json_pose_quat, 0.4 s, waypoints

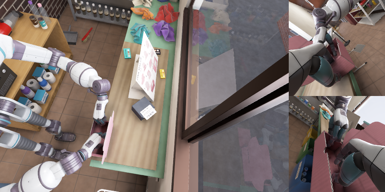R 552 -17 863, 31 19 -93, 36 88 30, 30, tips 21 33 153, 30 83 155, 6 84 155. L 534 108 866, 27 -26 -93, 2 96 -26, 0, tips 21 -46 152, 25 -70 153, 9 -56 77. Base. Camera 734 -186 1949, 3 44 -90, 98 14 11
{"right": {"position": [0.552, -0.017, 0.863], "rotation": [0.134, 0.203, 0.961, 0.129], "gripper": 0.030, "thumb": [0.021, 0.033, 0.153], "index": [0.030, 0.083, 0.155], "middle": [0.006, 0.084, 0.155]}, "left": {"position": [0.534, 0.108, 0.866], "rotation": [0.138, -0.008, 0.981, -0.134], "gripper": 0.000, "thumb": [0.021, -0.046, 0.152], "index": [0.025, -0.070, 0.153], "middle": [0.009, -0.056, 0.077]}, "base": [0.000, 0.000, 0.000]}

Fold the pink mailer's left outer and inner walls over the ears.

{"right": {"position": [0.553, -0.019, 0.849], "rotation": [0.129, 0.204, 0.961, 0.132], "gripper": 0.050, "thumb": [0.025, 0.014, 0.155], "index": [0.030, 0.084, 0.155], "middle": [0.006, 0.083, 0.154]}, "left": {"position": [0.536, 0.106, 0.840], "rotation": [0.129, -0.022, 0.990, -0.045], "thumb": [0.023, -0.060, 0.147], "index": [0.027, -0.057, 0.149], "middle": [0.009, -0.056, 0.078]}}
